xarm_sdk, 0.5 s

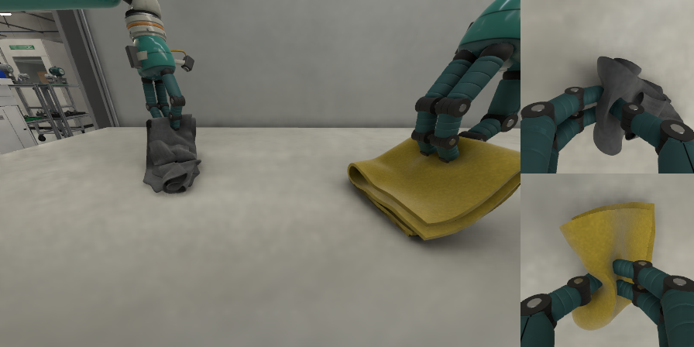R 398 -221 875, -4 21 -98, -16 96 21, 7, tips 0 -12 143, 12 12 144, -12 12 144. L 579 182 871, -10 -13 -99, -62 -77 16, 3, tips 0 9 142, 12 -10 145, -12 -11 145. Base. Head 0 25. Camera 188 0 940, 91 0 -42, 0 -100 0
right.set_servo_cartesian([398.1, -220.6, 874.9, 167.8, -0.1, -170.7])
right.set_gripper_position(49)
right.move_thumb(0.0, -11.9, 143.0)
right.move_index(11.5, 12.4, 144.4)
right.move_middle(-11.5, 12.5, 144.4)
left.set_servo_cartesian([578.5, 182.0, 871.2, 170.9, -0.2, -38.6])
left.set_gripper_position(18)
left.move_thumb(0.0, 9.1, 142.4)
left.move_index(11.5, -10.4, 144.6)
left.move_middle(-11.5, -11.0, 144.5)
base.move(0.0, 0.0, 0.0)
head.move(0.1, 25.0)

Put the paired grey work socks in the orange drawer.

right.set_servo_cartesian([398.8, -219.0, 883.0, 167.8, -0.2, -171.5])
right.set_gripper_position(0)
right.move_thumb(0.0, 13.1, 128.6)
right.move_index(11.5, -7.4, 135.3)
right.move_middle(-11.5, -7.4, 135.4)
left.set_servo_cartesian([574.6, 181.6, 880.0, 171.2, -0.2, -39.3])
left.set_gripper_position(0)
left.move_thumb(0.0, -14.4, 128.5)
left.move_index(11.5, 8.7, 135.0)
left.move_middle(-11.5, 8.1, 135.2)
base.move(-0.1, -0.2, 0.0)
